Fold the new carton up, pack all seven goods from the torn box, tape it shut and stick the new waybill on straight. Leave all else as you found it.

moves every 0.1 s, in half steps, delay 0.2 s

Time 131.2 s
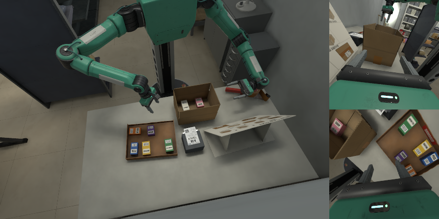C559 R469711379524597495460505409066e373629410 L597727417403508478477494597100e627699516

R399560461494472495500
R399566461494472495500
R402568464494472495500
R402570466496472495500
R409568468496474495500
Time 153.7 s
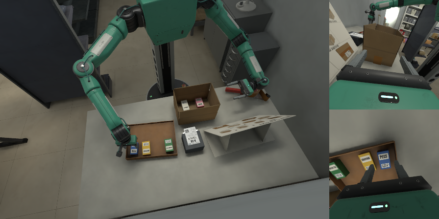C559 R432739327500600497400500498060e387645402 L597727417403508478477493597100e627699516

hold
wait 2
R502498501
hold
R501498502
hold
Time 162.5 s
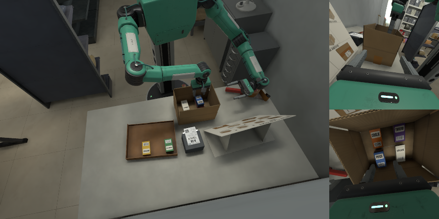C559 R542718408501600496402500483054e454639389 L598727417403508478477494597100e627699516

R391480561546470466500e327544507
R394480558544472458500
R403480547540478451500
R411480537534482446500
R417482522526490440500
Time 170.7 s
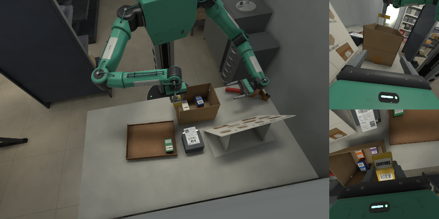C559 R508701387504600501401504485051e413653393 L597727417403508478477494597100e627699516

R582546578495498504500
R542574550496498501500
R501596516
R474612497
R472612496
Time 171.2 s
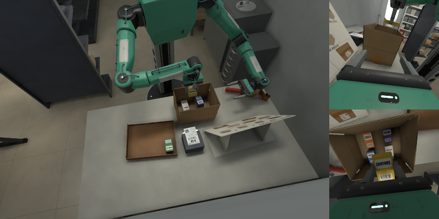C559 R530710406500600497401499483051e438660392 L598727417403508478477494597100e627699516

R475604501
R475594505
R477578507
R483566505
R490554503
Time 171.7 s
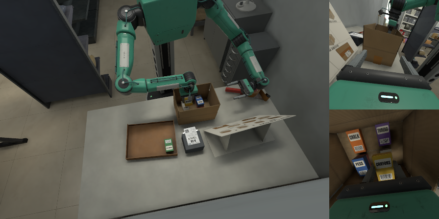C559 R524738406500600497402500483051e432673397 L598727417403508478477494597100e627699516

R496546501
R498528501
hold
hold
hold
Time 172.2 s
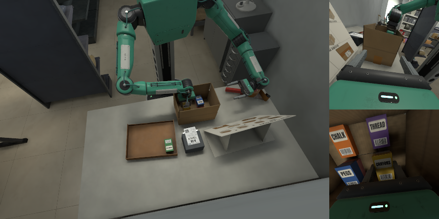C559 R522752407500600497402500483051e431679400 L598727417403508478477494597100e627699516

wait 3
R496498501
hold
hold
R498498501
R498498501500500500510
R498498501500500500509
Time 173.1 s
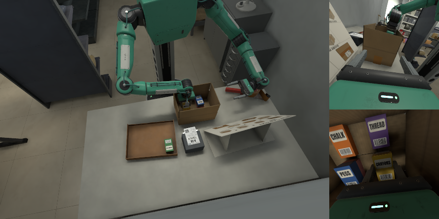C559 R522752407500600497402500482051e430679400 L598727417403508478477494597100e627699516

R498492501
R498466501
R500436500e499468484
R510414499e510458478
R522406496
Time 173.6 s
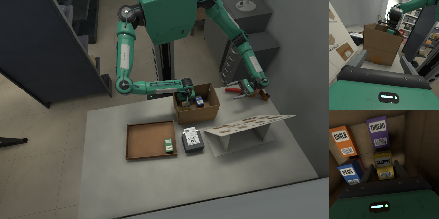C559 R522748406500600497402500482060e430678399 L598727417403508478477494597100e627699516

R529398498
R525394501
R522390504
R523390506499500498500
R545392512499502490500
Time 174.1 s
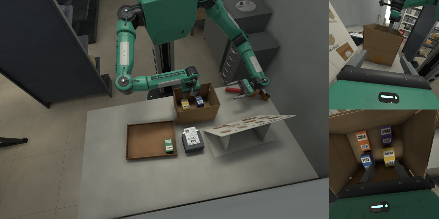C559 R528722406500600497402500483060e435667394 L598727417403508478477493597100e627699516

R567396516500502479503
R571392502503504468500
R558388479505506461500
R530392445504508457500
R501402418503510455500
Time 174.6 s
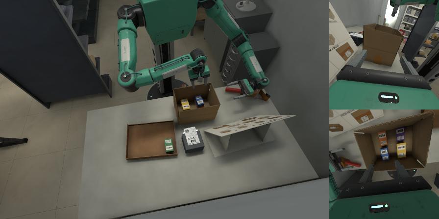C559 R543694407517598497403517485063e443657391 L598727417403508478477494597100e627699516

R473420402500510456500
R454436393495512462500
R439452393488512468500
R431458393486512473500
R420468399483512478500
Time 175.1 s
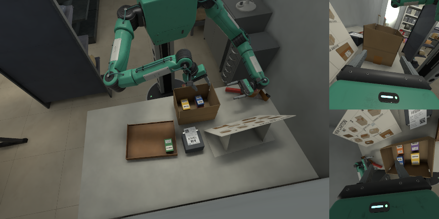C559 R539672384551586494414550493063e426655391 L597727417403508478477494597100e627699516

R411474403480510483500e410498527
R401480406478510488500e407496532
R399482411478510490500e414492534
R393484415477512492500
R391488420476512497500
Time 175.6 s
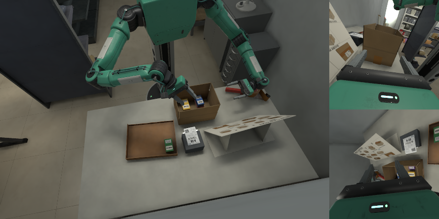C559 R517665358563574475423563491063e401655397 L597727417403508478477494597100e627699516

R386492425473510502500
R385496430475510505500
R382504433476510509500
R379512438474508512500
R381530443476508518500
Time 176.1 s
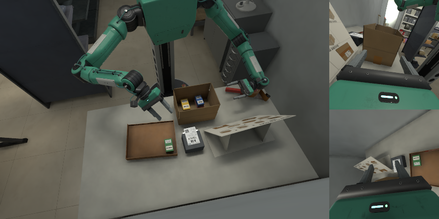C559 R488663337560566454422560484063e380653408 L597727417403508478477494597100e627699516

R387546450482508522500
R406574459491506526500
R429600471497504526500
R464620485505502525500
R496630501514502525500
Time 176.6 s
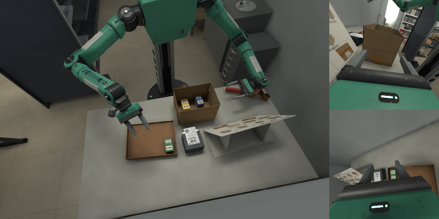C559 R462674324546566441412544481063e368651418 L597727417403508478477494597100e627699516

R529624512518500524500
R546622522519500523500e560538462
R557614529519500522500
R565610535521498521500
R575596541519498523500
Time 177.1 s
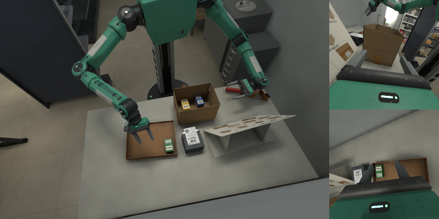C559 R464710325528583451404524485063e375659414 L597727417403508478477494597100e627699516

R584588546516498526500
R589580549514498527500
R583572546514498525500
R553546532509498516500
R519514513
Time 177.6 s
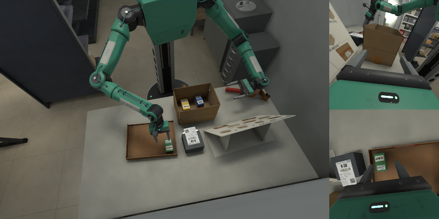C559 R484734336510593466401505486063e397670404 L597727417403508478477494597100e627699516

hold
R496496501500500500500
R498498501
hold
hold
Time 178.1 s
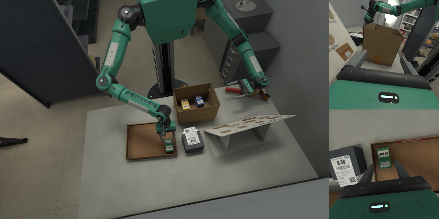C559 R489738338505595468401500485063e406673402 L597727417403508478477494597100e627699516

hold
R496536501500502500500
R494570500
R494578500500502500500
R496560499
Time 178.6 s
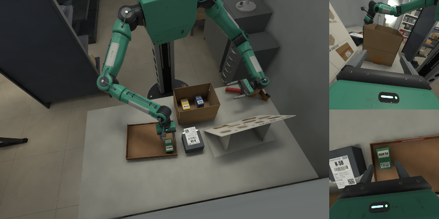C559 R489743338504595468401500486063e407674402 L597727417403508478477494597100e627699516

R499550502
R499542502
R494524502
R492508500
R494502500
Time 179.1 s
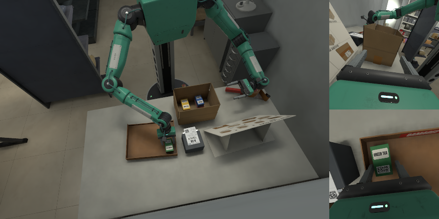C559 R488758338504595468401500487063e410680405 L597727417403508478477494597100e627699516

R496506501
hold
hold
hold
R501498502500500500481
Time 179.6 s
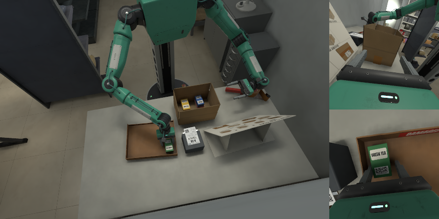C559 R487759338504595468401500486063e410681405 L597727417403508478477494597100e627699516

hold
R498498501
hold
R498488501
R499472502
R499444502
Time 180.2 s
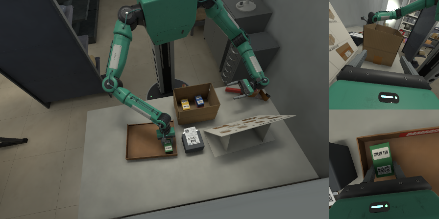C559 R487759338504595468401500486049e410681405 L597727417403508478477494597100e627699516

R499418502
R498424501
R499460502500500500500
hold
hold
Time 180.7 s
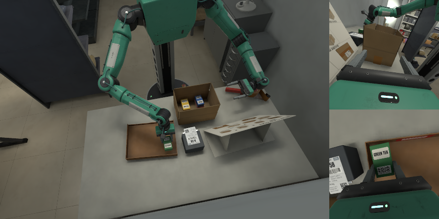C559 R487745338504595468401500487049e406676403 L597727417403508478477494597100e627699516

hold
hold
hold
R501498502
hold
hold
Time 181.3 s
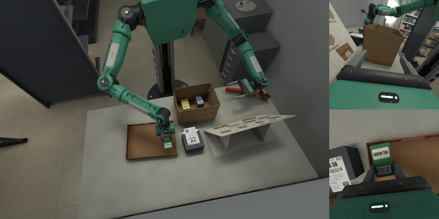C559 R487744338504595468401500487049e406675403 L597727417403508478477494597100e627699516

hold
R486448496495498512500
R474398491490496524500
R476368484486496525500
R487372483485498521500e505442474
R500368479482502516500e511442474
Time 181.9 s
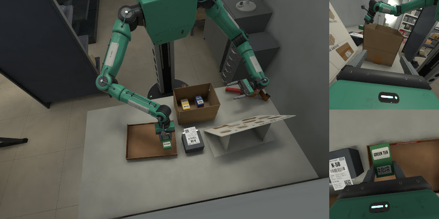C559 R485735337497594465401492485049e405671401 L597727417403508478477493597100e627699516

R513370481479504508500e518448476
R531376485479506500500
R548382492479506494500
R571398506481506485500
R588418524484506480500
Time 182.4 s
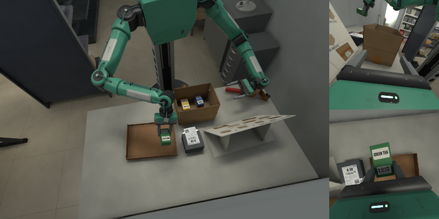C559 R486705332487587452403479488049e408657395 L597727417403508478477493597100e627699516

R600448543491504478500
R606476562498502478500
R600502577505498482500
R593514587508496485500
R582526593512496490500
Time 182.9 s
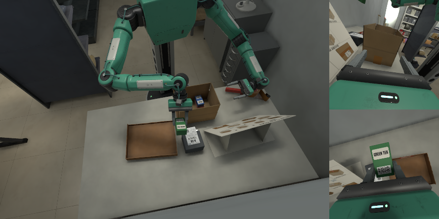C559 R510685339499581442400495495049e421655392 L597727417403508478477494597100e627699516

R573534599515496494500
R564540604516494497500
R555542609516492499500
R547544611517492501500
R538546616518490505500
